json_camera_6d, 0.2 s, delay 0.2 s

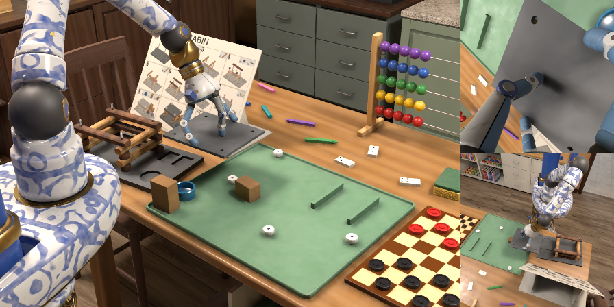R -23 -54 1535, 42 89 16, -66 18 73, 90, tips 0 1 147, 73 18 136, -80 22 136. Base. Camera 840, -4 -87 -48
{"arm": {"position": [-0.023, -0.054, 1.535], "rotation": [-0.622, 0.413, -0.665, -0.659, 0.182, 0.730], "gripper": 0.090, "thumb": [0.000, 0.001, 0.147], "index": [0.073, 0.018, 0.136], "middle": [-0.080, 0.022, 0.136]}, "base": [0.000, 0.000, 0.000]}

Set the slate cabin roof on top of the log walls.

{"arm": {"position": [-0.116, -0.088, 1.568], "rotation": [-0.605, 0.421, -0.676, -0.671, 0.187, 0.718], "gripper": 0.075, "thumb": [0.000, 0.004, 0.145], "index": [0.000, 0.013, 0.087], "middle": [0.000, 0.013, 0.087]}, "base": [0.000, 0.000, 0.000]}
